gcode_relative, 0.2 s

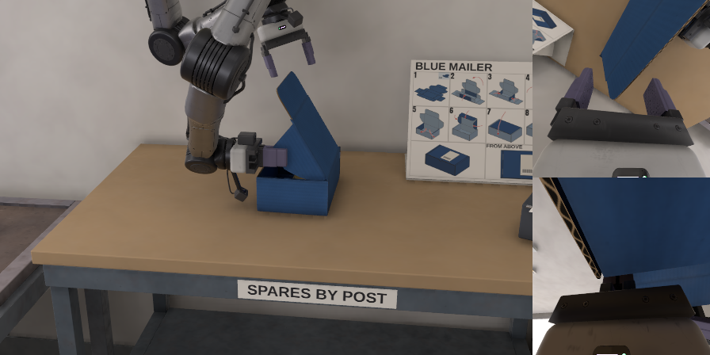R 42 -155 128, 50 -87 -1, 87 50 -3, 2. L 183 -76 291, 6 -34 -94, -76 59 -26, 80. Base. Camera -1071 -1014 622, 72 59 -36, 63 -78 -1

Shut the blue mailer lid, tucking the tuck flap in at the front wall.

T1 G91 G1 X0.0 Y0.0 Z0.0 A0.0 B0.0 C0.0 S0.0
T2 G91 G1 X-23.3 Y-39.5 Z0.8 A6.8 B-3.0 C-11.7 S79.9
